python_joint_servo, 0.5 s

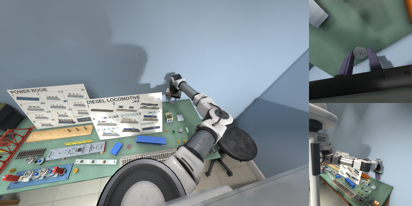R joints 67 83 -93 77 -99 82 -140, 785 -298 61, 7 -4 -100, 50 87 0, 33. Torso joints 684. Base. Camera 248 -19 675, 66 -16 -73, -23 -97 0
arm.servo_j([1.174, 1.450, -1.632, 1.338, -1.727, 1.425, -2.440])
arm.gripper.move(0.033)
torso.move(0.684)
base.move(0.000, 0.000, 0.000)

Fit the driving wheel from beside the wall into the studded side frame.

arm.servo_j([1.218, 1.596, -1.505, 1.450, -1.605, 1.600, -2.256])
arm.gripper.move(0.000)
